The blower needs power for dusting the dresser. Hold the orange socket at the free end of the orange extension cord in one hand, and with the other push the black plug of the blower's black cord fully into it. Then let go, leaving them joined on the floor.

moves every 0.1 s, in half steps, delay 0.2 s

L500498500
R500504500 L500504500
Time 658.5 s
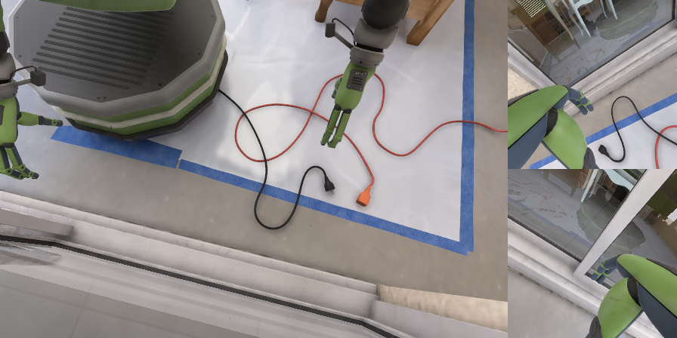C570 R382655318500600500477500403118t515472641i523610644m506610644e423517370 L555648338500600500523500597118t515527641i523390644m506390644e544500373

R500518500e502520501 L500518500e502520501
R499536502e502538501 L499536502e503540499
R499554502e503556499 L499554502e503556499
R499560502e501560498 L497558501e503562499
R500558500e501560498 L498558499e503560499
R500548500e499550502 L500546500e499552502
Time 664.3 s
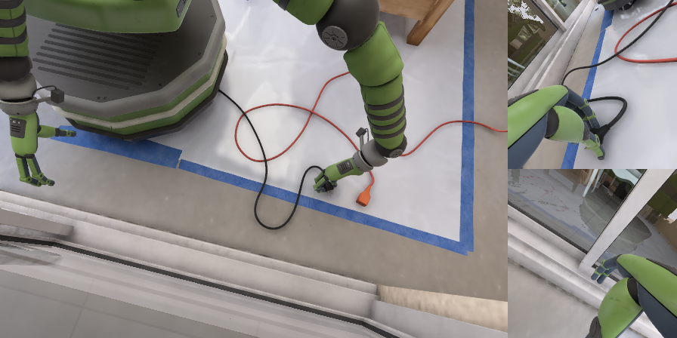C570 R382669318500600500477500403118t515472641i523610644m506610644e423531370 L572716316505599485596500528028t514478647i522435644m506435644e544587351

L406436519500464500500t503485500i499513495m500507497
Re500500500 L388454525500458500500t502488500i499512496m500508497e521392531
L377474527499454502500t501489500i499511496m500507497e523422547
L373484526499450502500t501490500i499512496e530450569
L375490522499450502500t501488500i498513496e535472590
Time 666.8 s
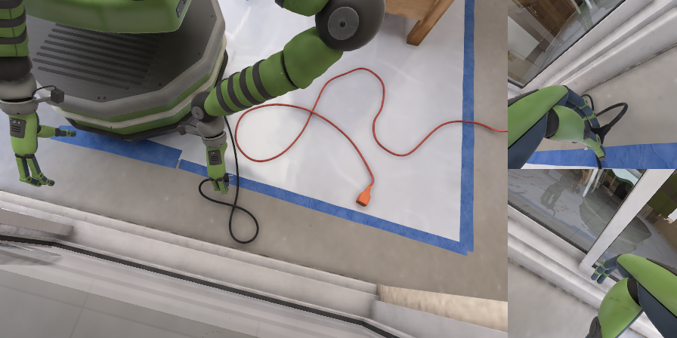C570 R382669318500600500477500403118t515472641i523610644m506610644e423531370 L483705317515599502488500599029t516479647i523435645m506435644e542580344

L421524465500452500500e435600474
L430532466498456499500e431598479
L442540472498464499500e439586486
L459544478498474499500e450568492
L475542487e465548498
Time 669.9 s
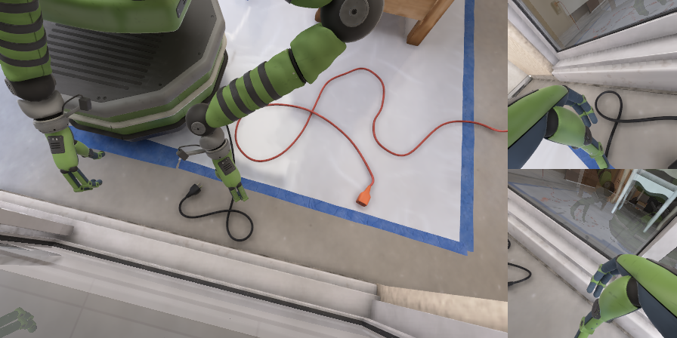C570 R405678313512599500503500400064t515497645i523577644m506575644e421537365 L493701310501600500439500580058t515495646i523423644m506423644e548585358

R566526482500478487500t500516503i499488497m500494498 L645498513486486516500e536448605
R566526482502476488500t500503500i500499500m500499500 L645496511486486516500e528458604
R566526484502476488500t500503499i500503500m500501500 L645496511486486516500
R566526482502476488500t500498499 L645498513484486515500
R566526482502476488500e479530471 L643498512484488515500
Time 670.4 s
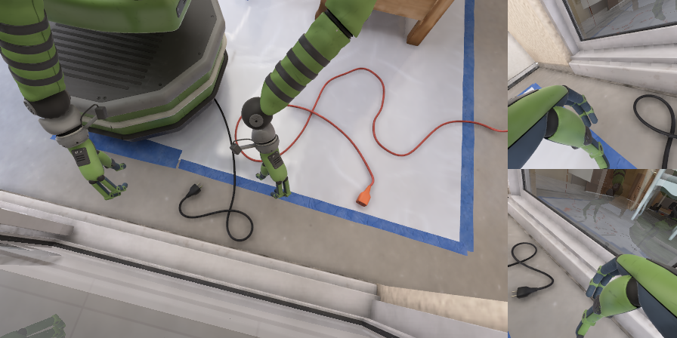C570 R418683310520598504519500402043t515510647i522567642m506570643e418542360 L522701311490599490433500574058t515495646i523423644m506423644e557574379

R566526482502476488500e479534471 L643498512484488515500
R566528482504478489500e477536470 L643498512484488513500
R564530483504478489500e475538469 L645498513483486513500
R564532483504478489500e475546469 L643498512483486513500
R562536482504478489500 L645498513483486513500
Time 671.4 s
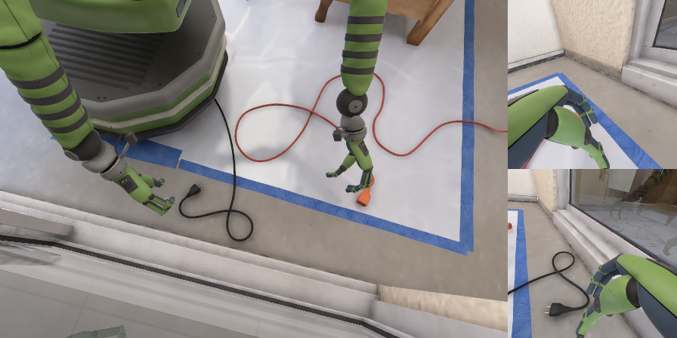C570 R445696303531593517548500412050t515509646i523574643m506573643e408557348 L578701314474590466420500560057t515495646i523423644m506423644e556580411

R533534491502488494500 L612534514484488509500
R526530493504492495500 L591530512487490506500
R517518494501494496500 L559520509
hold
hold
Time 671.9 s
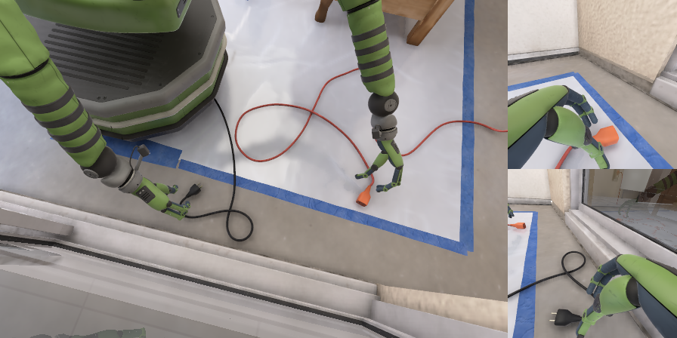C570 R453705301533592523557500418050t515509646i523574643m506573643e403569344 L603706316471584454416500554057t515495646i523423644m506423644e550601412

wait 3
L500498500
hold
R499496502
hold
hold
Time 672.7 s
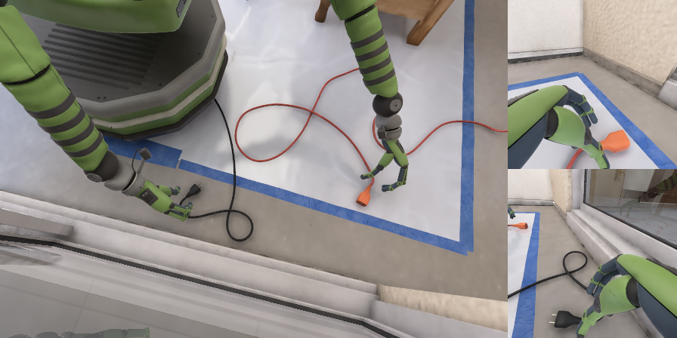C570 R454706301533591523558500418050t515509646i523574643m506573643e402571344 L607708316471583453415500553057t515495646i523423644m506423644e548605410

R500498500
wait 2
R513506517500488500500e508510507 L488502481
R525514535500476500500 L475508463499500502500
R533528549500468500500 L466518447
R532538546500470500500 L467526450
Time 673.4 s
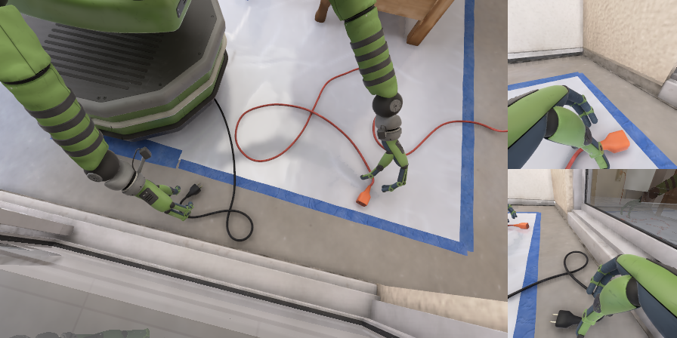C570 R455706302533591524560500420050t515509646i523574643m506573643e402571344 L606708315471583453415500552057t515495646i523423644m506423644e548605410

R524542532500478500500 L476530461
R516544521 L484532475
R507536509 L490528486
R504530506t500503500i500498500m500498500 L493526491t500497500i500502500m500503500
R501520503500500500500t500508500i500492500m500492500 L496518494t500491501i500508500m500508500
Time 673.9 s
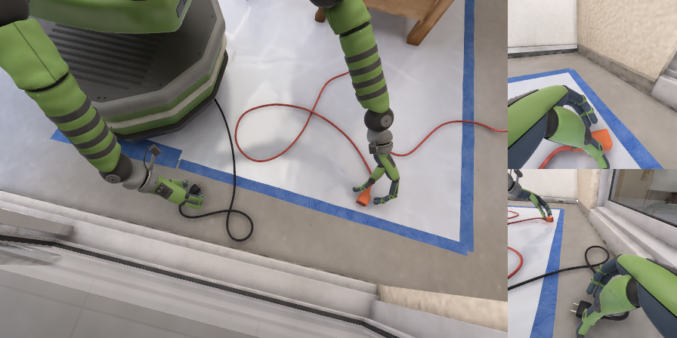C570 R460714310528591529572500431050t515509646i523574643m506573643e403579346 L601714307470583453415500553057t515495646i523423644m506423644e547609403

R500512500t500512500i500489500m500488500 L499510497t500488501i500512500m500512500
R500506500t500512500i500489500m500488500 L500504500t500488500i500512500m500512500
Rt499497500i500489500m501500500 Lt499502500m500504500
Rt499511501i499494498m500496498 Lt500488501i499506498m500503498
Rt500526500i498487495m500493496 Lt500475501i498513495m500507496
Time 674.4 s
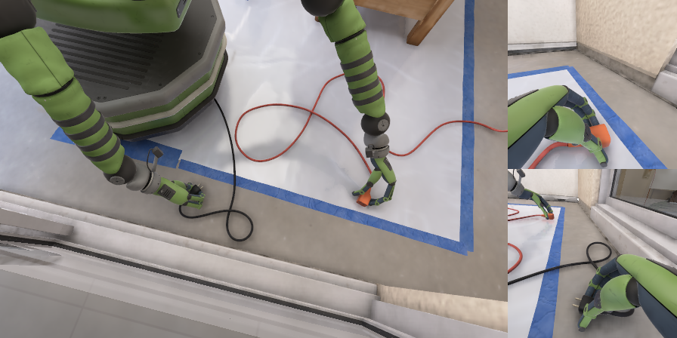C570 R460717310528591530572500431032t516518647i523565644m506565645e403584347 L600717306471583452415500553040t516487646i523432644m506432645e545612401

Rt501540498i497483492m499490496 Lt501461499i498518492m499510495
Rt501536497i498481492 Lt501465499i498519493
Rt501534496i498479491m499487495 Lt501466498i498522493m499513496
Ri498478491 Li498523492m500514495
Ri497478491
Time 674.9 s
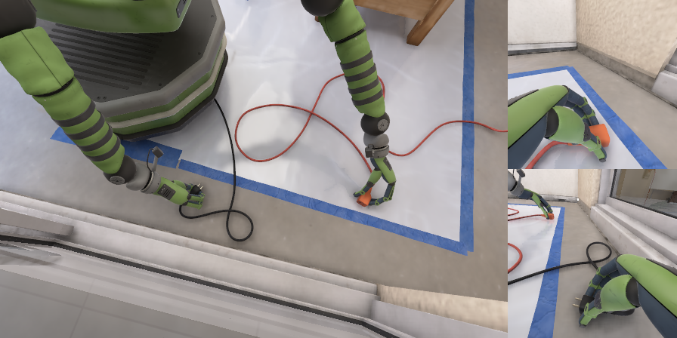C570 R460717310528591529572500431027t516523648i523565644m506565644e403584347 L600717306471583452415500552035t515481648i523432644m506431644e545612401

L500502500
hold
hold
R500498500 L496476500
R500496500 L491446501
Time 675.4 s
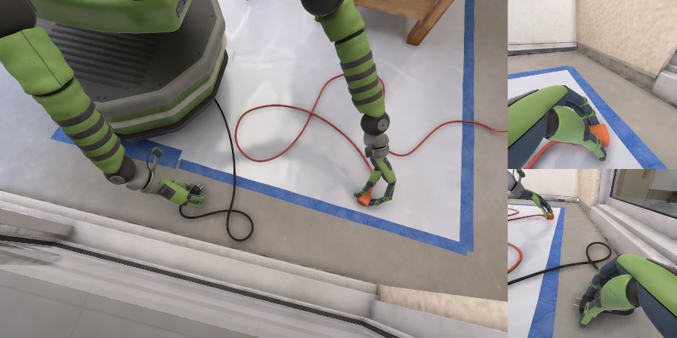C570 R460717310528591529572500431027t516523647i523565644m506565644e403584347 L600717306471583452415500552034t515480648i524432644m507431644e545612401

R500492500 L477410500500504500500t503471497m499515494
R500488500500502500500 L458392504502506501500
R500486500 L424408504502508501500
R498484499 L392434503503508503500
R498484499500502500500 L369464503503510503500
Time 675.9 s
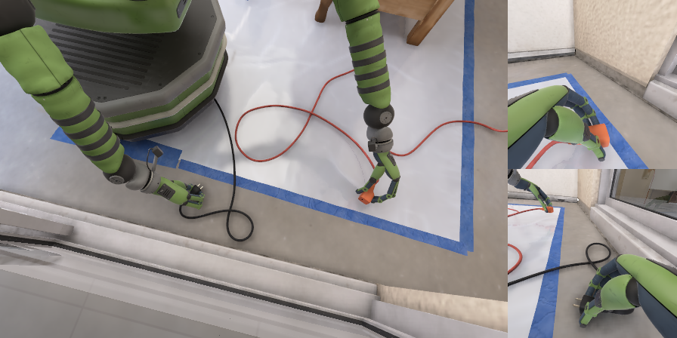C570 R460716310528591529572500430027t515523647i523565644m505566644e403583347 L596704306470583453416500554034t514480648i524431644m506430645e550601407

R499482497 L360480499504510501500
R498482499500504500500 L357488501504512501500t505471498m499516494
R498482499500504500500e508484501 L356490498504512501500
R499482497501506498500e508484503 L358490499502512501500e504482501
R499482497 L356492498502510501500e503488497
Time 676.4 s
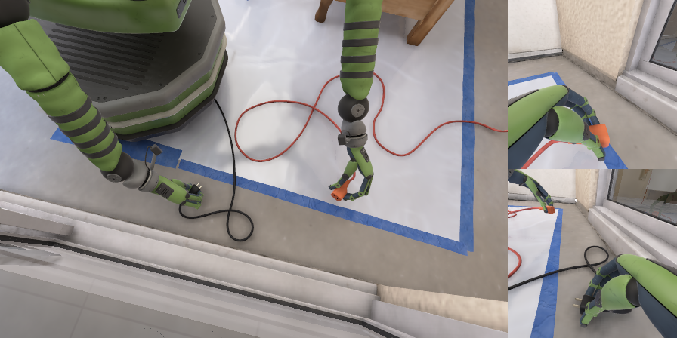C570 R460713310529591529571500429027t514524647i523565644m506566645e403579346 L570698306467584457419498559034t514479648i524431644m506430645e555586413

R498484495499506497500 L357494501504510501500e503492492
R498486495498506499500 L356496504504510501500e502498488
R498488495498508499500t503522498i498480492m500487494 L357500511504510501500t506471498
R496488494500508500500t504518500i498483494m500488495 L359504518504510501500
R496488494501510498500 L361510525504510501500
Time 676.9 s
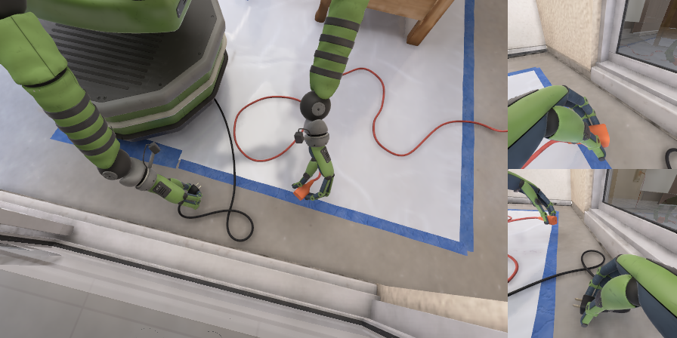C570 R460710309531591527568499427026t513525647i523566644m506567645e405576346 L542697307463585461424497565034t515479648i524431644m506430645e556583412

R496488492499510497500 L361514530504510501500
R496492494498510499500 L362516534504510501500e488544498
R496494494498508499500 L363516535504510501500
R496496494498508499500 L363516535502510501500
R496496492498508499500 L363518535502510501500
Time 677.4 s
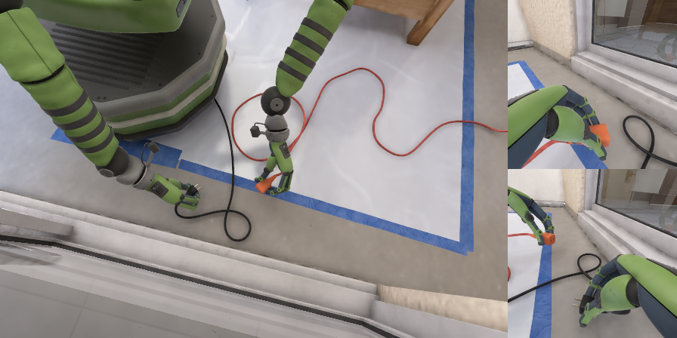C570 R459709308533591525563498422027t515524648i523565644m506566645e405574346 L513700312460585466429495570034t516479648i524431644m506430645e555587410

R496496492499510497500 L362518532502510501500e478566485
R496496492501510498500 L367518526504510500500e473570480
R496498494501510498500 L380520513504510500500e473568469
R496498494498508499500 L396520498
R498498495498508499500 L423518484502506501500
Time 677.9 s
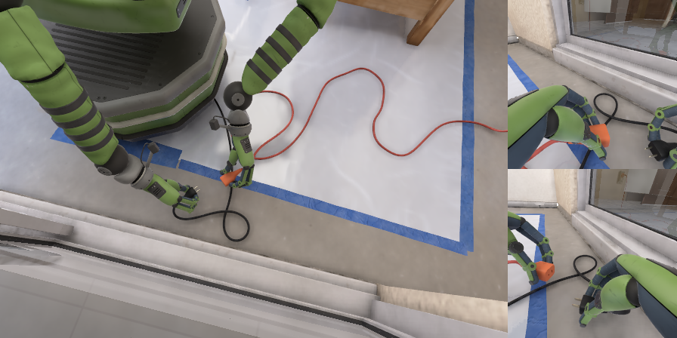C570 R459708306536591523558498419027t515524648i523565644m506566645e405573346 L486704319458586471434493575034t516479648i524431644m506430645e551599409

R498498495498506499500 L444516479502504501500
L468510482
L484504490
R498498499500502500500
hold
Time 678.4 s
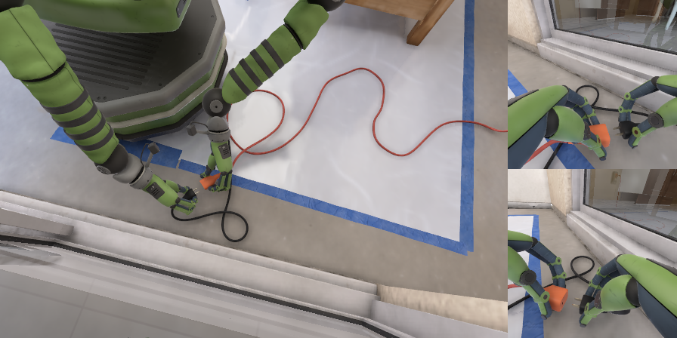C570 R458708305537591521554497416027t515524648i523565644m506566645e406573347 L472708316457586474437492577034t516479648i524431644m506430645e547609400

R500498500
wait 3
L500496500
R503496499
hold
hold
R500498500
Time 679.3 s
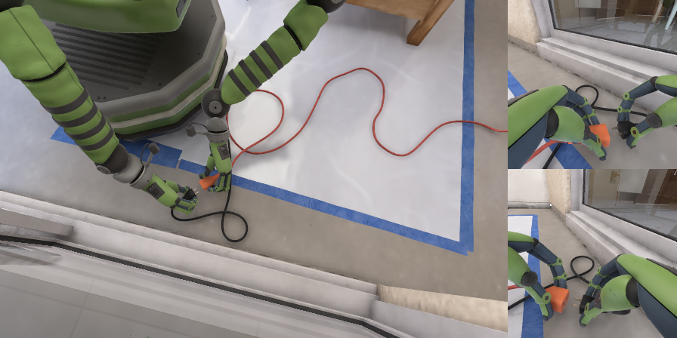C570 R458708305537591521554497416027t515524648i523565644m506566645e406573347 L472707316457586474437492577034t516479648i524431644m506430645e547609400

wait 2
R503498503503500499500 L502498501496500499500
R506496507507500498500 L502498501492500499500
R508496507511500500500 L502500501489498500500
R508496507511502500500 L502500501489498500500
L502500501492498499500
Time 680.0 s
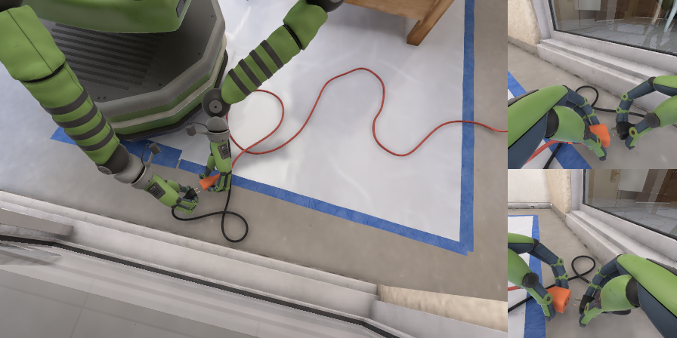C570 R459708305537590523554499416027t515524648i523565644m506566645e405573346 L472707316457586472437494578034t516479648i524431644m506430645e546610401

hold
hold
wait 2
R500496500501498498500 L500498500
R502496501501498496500
R503496503
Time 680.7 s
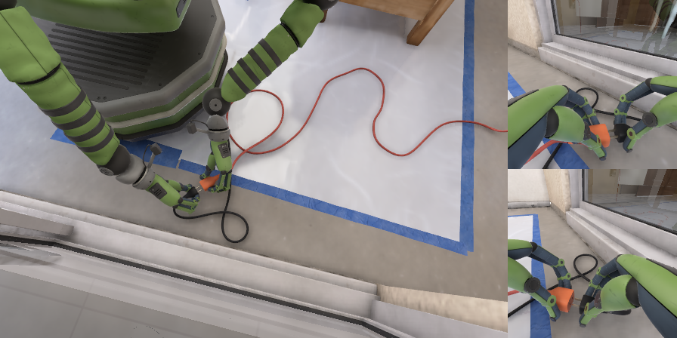C570 R460708306538589526553502415027t515524648i523565644m506566645e404573345 L473708315457584468437497577034t516479648i524431644m506430645e545612405

R507498505
R508498507t501519499
R510498508
R512496509
R514498509
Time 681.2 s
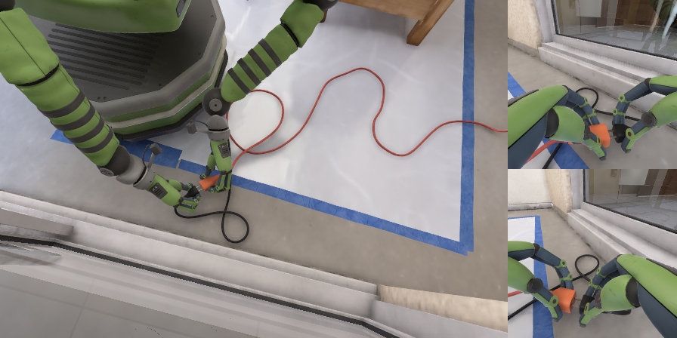C570 R461708307539588527554502416027t515524648i523565644m506566645e403573345 L473708315457584468437497577034t516479648i524431644m506430645e545612405

R512498509t502521498i498482493
Rt502525497i498480492m500488494
Rt503529496i498478491m500487494
Rt503531497i498477491m500486494
Rt504530497
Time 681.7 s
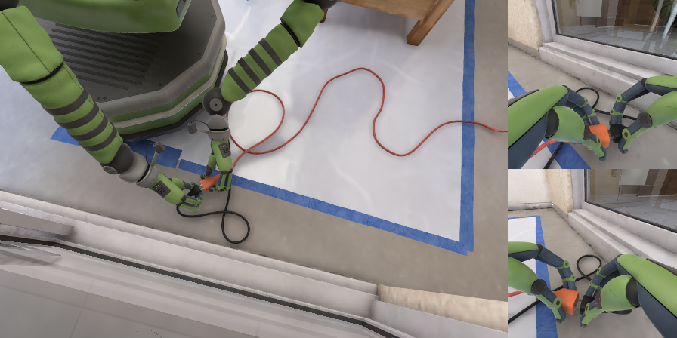C570 R463708308539588527554502416027t514524648i522565644m506566645e404573345 L473708316457585468437497577034t515479648i524431644m506430645e545612405

Rm500485494
R504498506501500498500t505538494i497472487m500482492 L494498498499498502500t506462496i496528489m500519492
R508498507501502496500t505540494i497471487 L492498497497496503500t506460495i496529489
R511500510504506495500t505541494i497470487m499481492 L489500496495492507500t506460495
R514500514505508493500 L487500495495492507500t506461494i496530488m499520491
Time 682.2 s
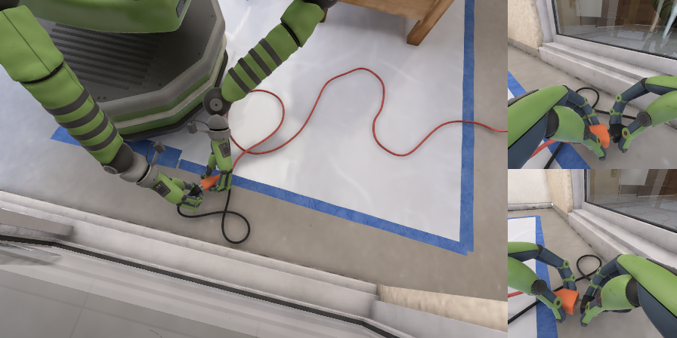C570 R463708308539588527554502416026t514525647i522566644m506567645e404573346 L473708316457585468436497577033t515479648i524431644m506430645e545612405

R517500517505508493500 L485500494495490507500
R517498517503508491500 L484500492495490507500e485522507
R519498518503508491500 L484500492495490507500e487520500
R520498520505508493500 L480500491495492507500e492516486
R524498522505506493500t505540491i497471487m500482492 L478502490495494507500t504459494i499529488m500518493e495514479
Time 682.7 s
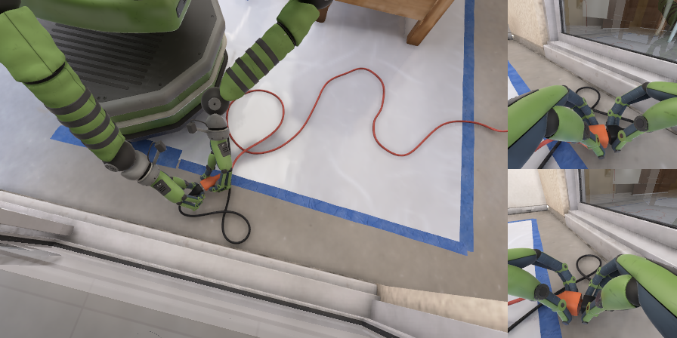C570 R464708309543586526549502413023t513529648i523566645m505567645e404574346 L472708315456582463432497573032t514477648i521431645m506430645e543615409

R525498524505504493500 L474500488495494507500e494512475
R527498525503504492500 L473500488495496507500e493512472
R529498526503504492500 L471500487495496507500e494514470
R529498526503502492500 L469500486495498507500e493514472
hold
